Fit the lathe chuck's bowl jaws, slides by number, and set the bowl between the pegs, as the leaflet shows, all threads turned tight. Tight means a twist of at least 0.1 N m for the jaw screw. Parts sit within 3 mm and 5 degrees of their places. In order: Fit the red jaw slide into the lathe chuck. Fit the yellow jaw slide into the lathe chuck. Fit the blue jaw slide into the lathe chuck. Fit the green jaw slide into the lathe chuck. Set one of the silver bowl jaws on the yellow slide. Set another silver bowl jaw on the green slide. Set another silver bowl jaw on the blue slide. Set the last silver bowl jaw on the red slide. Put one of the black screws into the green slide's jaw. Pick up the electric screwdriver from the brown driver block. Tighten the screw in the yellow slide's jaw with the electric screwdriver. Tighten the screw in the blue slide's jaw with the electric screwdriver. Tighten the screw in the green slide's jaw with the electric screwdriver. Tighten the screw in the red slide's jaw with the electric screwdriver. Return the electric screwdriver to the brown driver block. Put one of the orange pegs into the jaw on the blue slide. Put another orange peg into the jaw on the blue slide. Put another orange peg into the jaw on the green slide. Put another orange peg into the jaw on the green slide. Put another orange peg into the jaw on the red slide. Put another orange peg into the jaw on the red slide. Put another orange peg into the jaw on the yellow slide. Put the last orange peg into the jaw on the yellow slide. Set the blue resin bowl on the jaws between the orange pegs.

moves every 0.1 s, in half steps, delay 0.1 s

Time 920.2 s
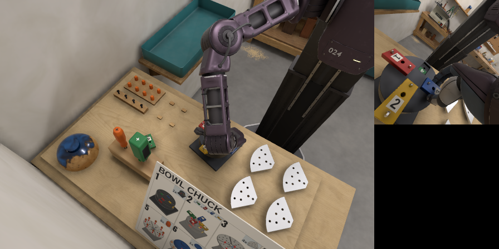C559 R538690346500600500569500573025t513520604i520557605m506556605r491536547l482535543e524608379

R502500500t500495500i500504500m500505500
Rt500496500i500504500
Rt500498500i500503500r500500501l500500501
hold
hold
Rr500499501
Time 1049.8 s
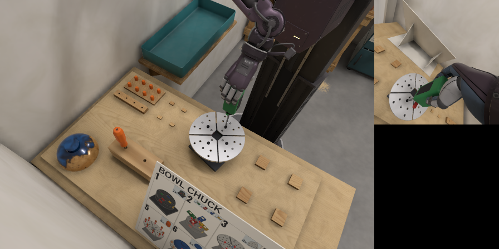C559 R538639359498600506443504418036t512515605i517563605m503563605r489563601l477559592e506563416

R502512500
R502516502
Rt501533489r502494499
hold
R500512500502502500500
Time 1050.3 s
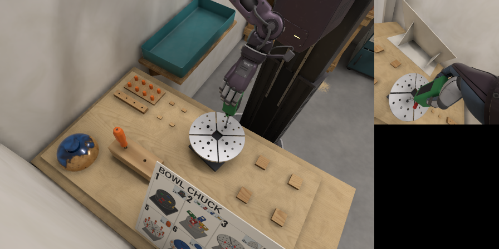C559 R538640359498600505443503418036t511514605i517563605m504563605r489564601l477559592e506565415

hold
hold
R502510500t503533489i500485497m500489497r500494499
hold
R502512500
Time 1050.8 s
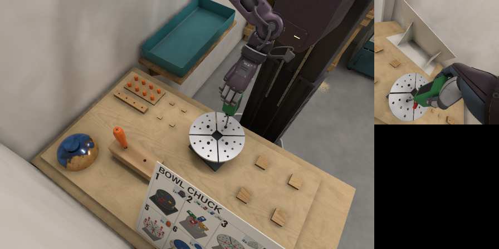C559 R538640359498600505442503419036t511514604i517562605m504563605r490564601l477559592e506565415

R502512500500502500500
hold
hold
hold
Rt503533489i500484496
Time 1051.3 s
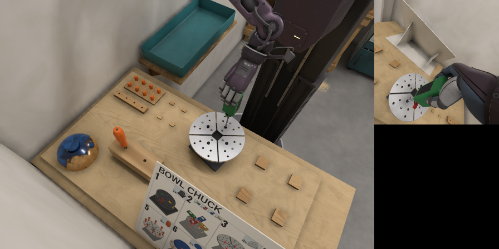C559 R538641359498600505441503419036t512514604i517563605m503563605r489564601l477559592e506565414

R500512500502502500500
hold
hold
R502512502
hold
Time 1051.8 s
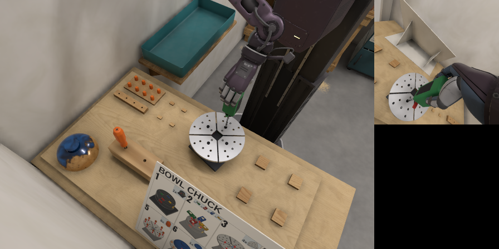C559 R538641359498600505441503420036t512514605i518563605m503563605r489564601l477559592e506565414

hold
hold
R500512500502502500500
hold
hold
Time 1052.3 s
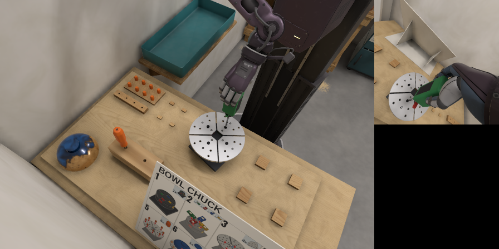C559 R538641359498600505440503420036t512514605i518563605m503563605r489563601l477559592e506565414

hold
hold
R502512500
R502512500500502500500
hold
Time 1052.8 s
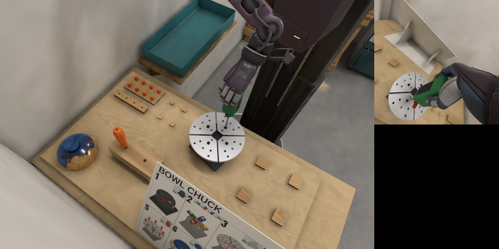C559 R538641359498600505440503420036t512514605i518563605m503563605r489563601l477559592e506565414

Rt504533489
hold
hold
R500512500502502498500
R500498498500500500500i499487497r500494499
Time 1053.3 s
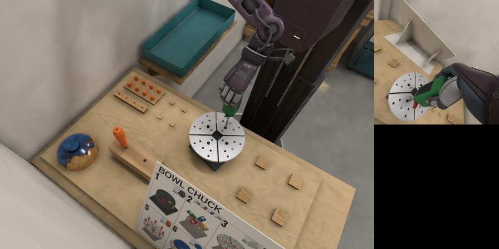C559 R538642359498600505440503420036t509513604i518561605m504563605r490565601l477559592e506565413

Rt518537489i499493499m499490498r500493499
hold
Rt519537488i499491498r499493499
R502500498t520537488m499489497
hold
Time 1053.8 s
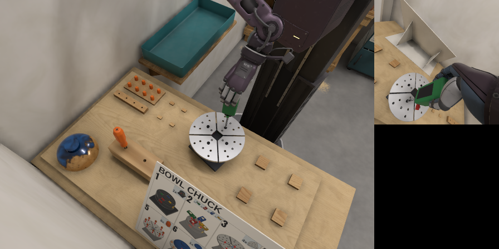C559 R538641359498600505441502419036t504513604i518560605m504564605r490568601l477559592e506565414

R502500498502496500500t521537488
R504500499502482500500
R504500501500470500500t522537487
R506500501500464500500
R506500499500464500500i499487497
R506500497500464500500t514535487r499494499e487502523
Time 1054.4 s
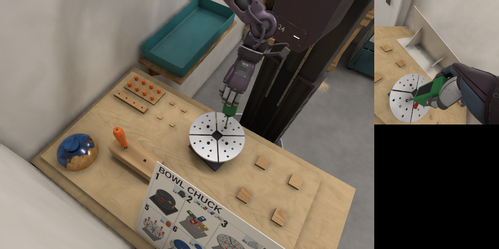C559 R538641359497600504458503410037t512514605i518562605m504564605r490565601l477559592e503566418

R506500499500464500500t511534488i499484497
R506500501500464500500t507533488i499483496r500495500
R504500501500472502500
Rt501531489i500480495m500489496r500496500
R502500500500498500500t498531490r500496499
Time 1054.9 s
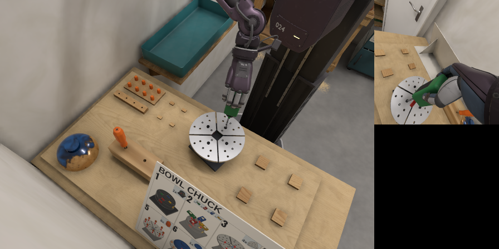C559 R538641359495600503487503401035t523516604i517564606m503562605r489560601l477559592e500567424

Rt496531490
hold
R504496501t495531490
R504484501
R502472498t494532489r501497499
